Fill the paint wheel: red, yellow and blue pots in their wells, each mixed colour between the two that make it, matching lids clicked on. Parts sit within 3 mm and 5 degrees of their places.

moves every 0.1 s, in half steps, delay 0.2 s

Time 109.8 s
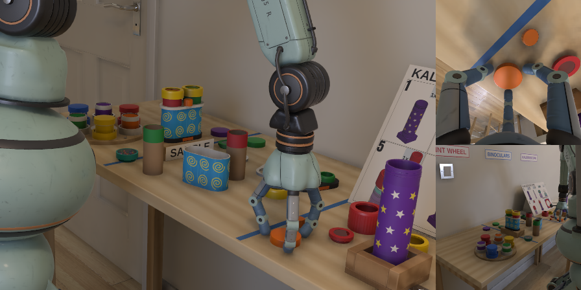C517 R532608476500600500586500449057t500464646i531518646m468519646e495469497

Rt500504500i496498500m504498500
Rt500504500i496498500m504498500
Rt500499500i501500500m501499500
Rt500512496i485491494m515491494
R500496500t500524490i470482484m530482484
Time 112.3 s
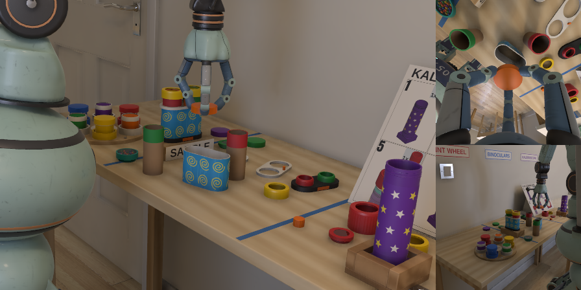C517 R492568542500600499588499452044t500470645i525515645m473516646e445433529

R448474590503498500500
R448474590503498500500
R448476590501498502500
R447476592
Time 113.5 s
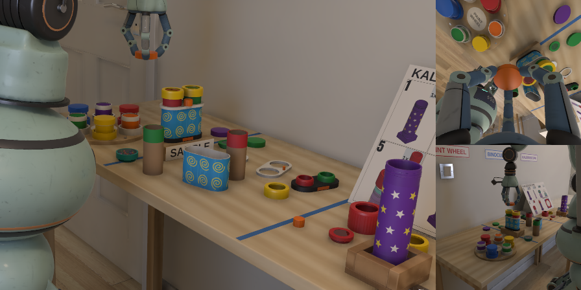C517 R457555600501600499590499455044t500470645i525515645m473516646e436433540

R469580556
R482596537
R493600519503498500500
R498600507
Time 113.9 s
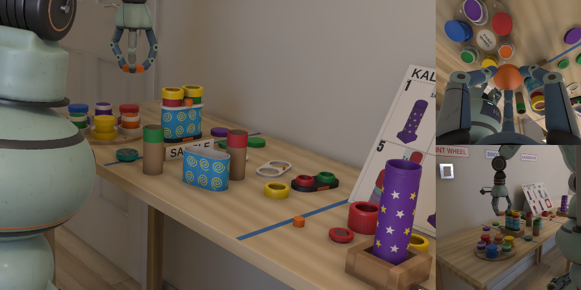C517 R450570612500600499590499455044t500470645i525515645m473516646e439441557

R500582503
R500556500
R500530500
hold
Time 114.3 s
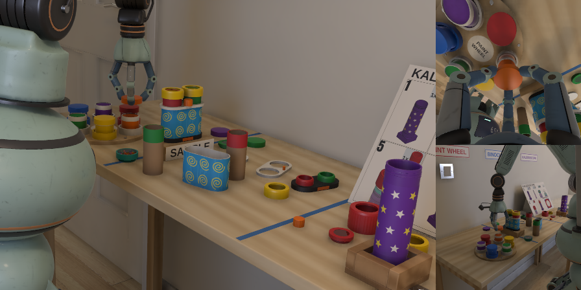C517 R449588613500600500590500456044t500470645i525515645m473516646e442450570

hold
hold
R497508500
R497518500
R497522500
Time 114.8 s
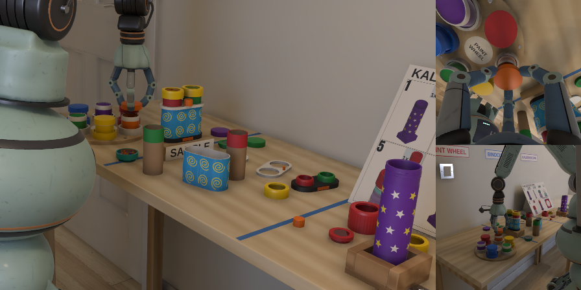C517 R449590613500600500590500456044t500470645i525515645m473516646e442451571

R498524501
R498520501
R500518500
R500518500
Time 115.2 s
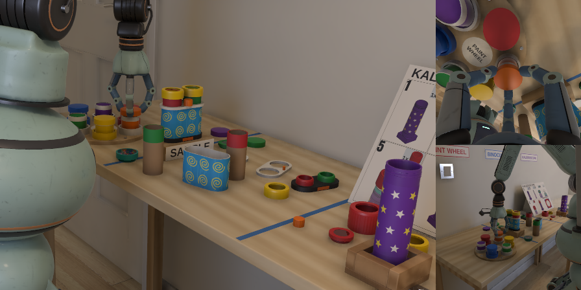C517 R449595613500600500590500456044t500470645i525515645m473516646e443454574

R500518500
R500520500
R500524500
R500524500
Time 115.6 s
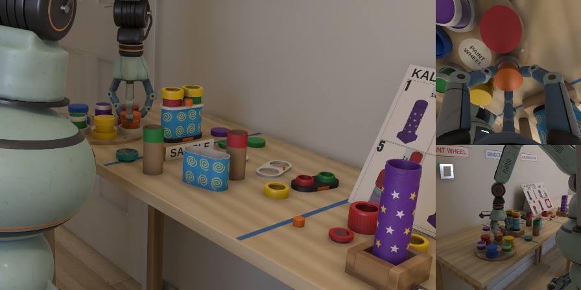C517 R449597613500600500590500456044t500471645i524515645m473516645e444456576

R502526499
hold
hold
R499514498
R499502498
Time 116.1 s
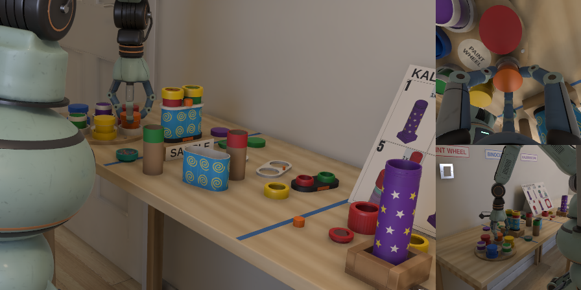C517 R449597613500600500590500456044t500470644i524515644m473516645e444456576

R502492499
R500486500
R499484498
R500488500
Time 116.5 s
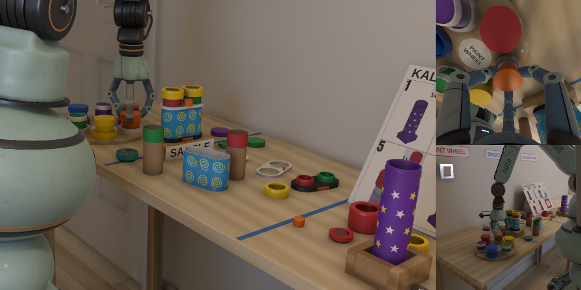C517 R449596613500600500590500456044t500470645i524515644m473516645e443455575

hold
hold
hold
R500508500
R500516500
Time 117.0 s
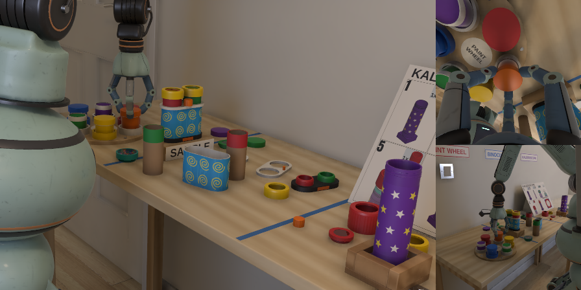C517 R449594613500600500590500456044t500470645i524515644m473516645e443454574

R500516500
R500510500
hold
R499504498
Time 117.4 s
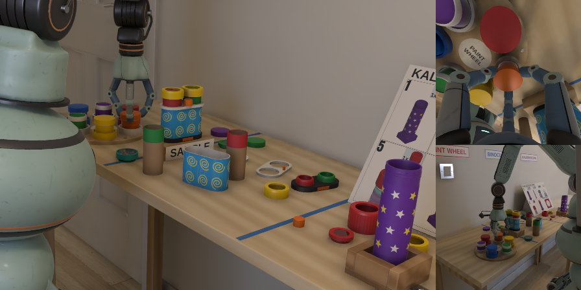C517 R449597613500600500590500456044t500470645i524515644m473516645e444456576

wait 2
Rt500516494i480488491m522487491
R500502497t500501500i499500500m501500500
Rt500498500i501501500m498501500
R500502500t500497500i502501500m497502500
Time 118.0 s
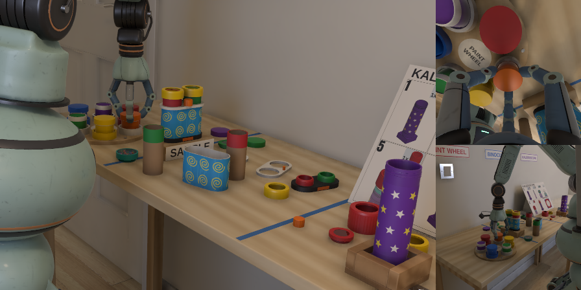C517 R449597613500600500590500456045t500470645i525515645m473516645e443455576

hold
Rm499500500
Rt500501500
Rt500501500
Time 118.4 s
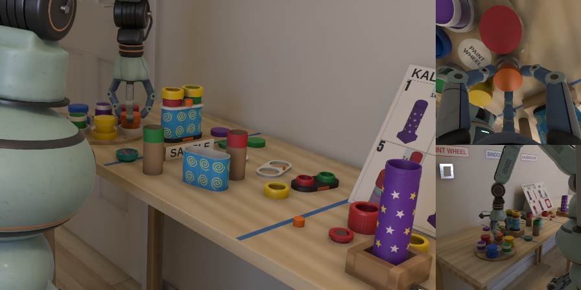C517 R449597613500600500590500456051t500466645i527516645m469518646e444456576

R500486500t500490501i511506501m491505501
R500462500t500488501i512507501
R502436499t500489501i511506501m492505501
R506412500m496502500
R522408505t500497500i503501500
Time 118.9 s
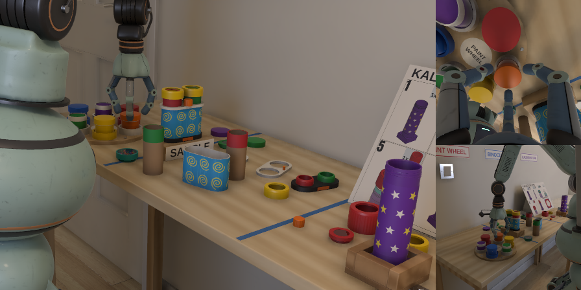C517 R449591613500600500590500456069t500457646i536521646m463522647e442450570

R549418511498498501500
R577444519t500499500
R596472523498496501500
R605492524500496500500
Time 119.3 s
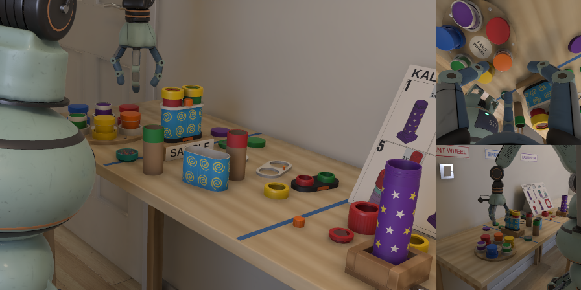C517 R456573615500600500590500457077t500453646i540523646m460523647e443444560

R609504520500496500500
R608508513499494498500
R608508503500494497500
R608508491502494499500
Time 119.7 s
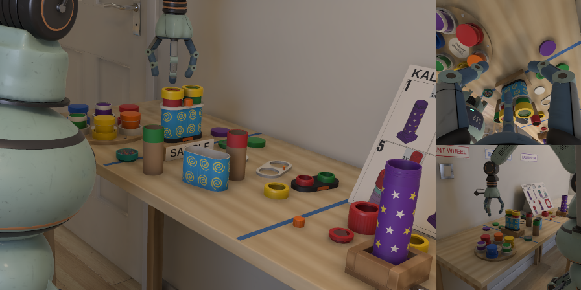C517 R480571620499600500592501460077t500453646i540523646m460523647e453450564

R608508482
R604512474500496497500
R602516465500494497500
R595528463
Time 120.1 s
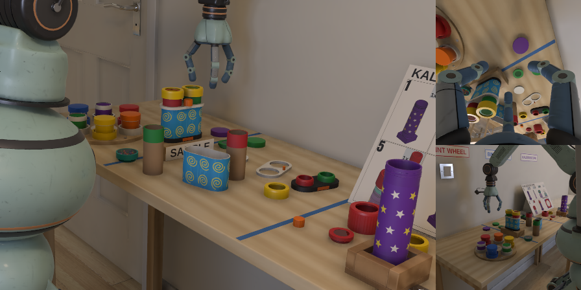C517 R504573617499600500593501463077t500453646i540523646m460523647e464456564

R588548467500496500500
R567570474
R544590484
R522586492
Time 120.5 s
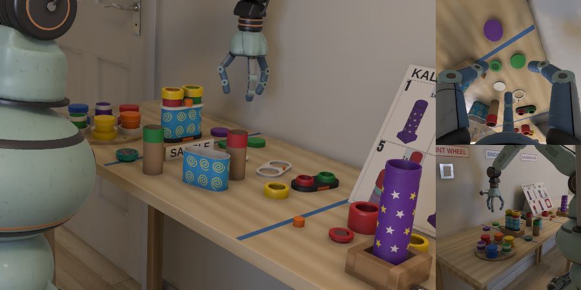C517 R524582610498600500594501467077t500453646i540523646m460523647e476466564

R507572496
R500546500
hold
R500502500
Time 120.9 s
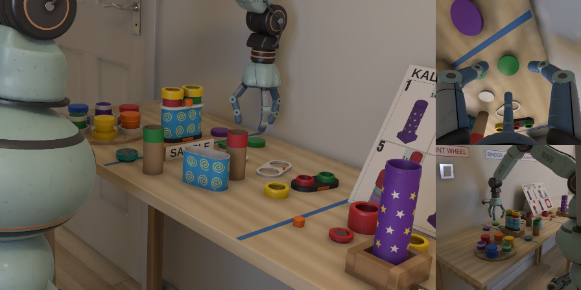C517 R528599608499600500594501467077t500453646i540523646m460523647e481476567

R500500500
hold
R500506500499498498500t500505500i496498500m504498500
R500514500
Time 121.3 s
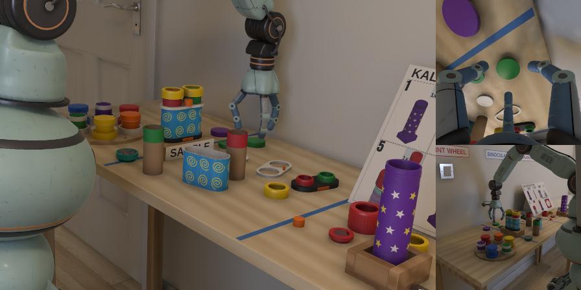C517 R528600608499600500594501467077t500453646i540523646m460523647e481476568

R500522500t500505500i496498500m504498500
R500528500502500499500t500504500i496498500m504497500
R500528500t500504500i496498500m504497500
R500520500t500504500i496498500m504497500
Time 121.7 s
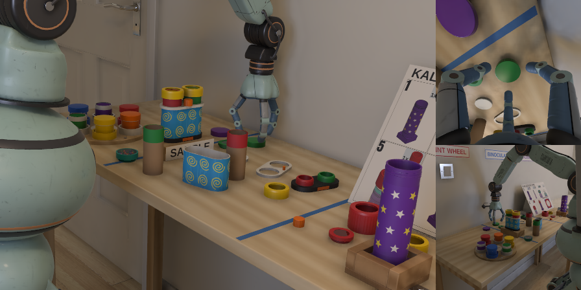C517 R528605608500600500595500468067t500459646i536521646m464521647e482479569

R500512500t500504500i496498500m504498500
Rt500504500i496497500m505498500
Rt500504500i496497500m505498500
Rt500504500i496497500m504498500
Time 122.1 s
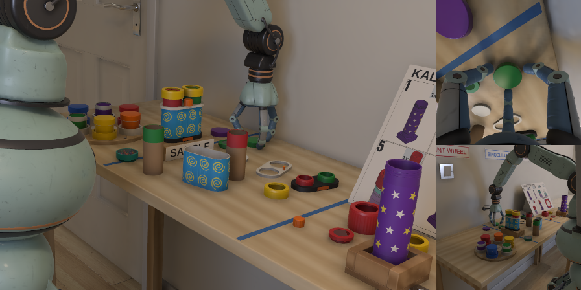C517 R528608608500600500595500468057t500464646i532518646m469518647e483481569

Rt500504500i496498500m504497500
Rt500504500i496498500m504497500
Rt500505499i493496498m507496498
Rt500518493i477487489m523487489
Rt500530486i464479477m536479477
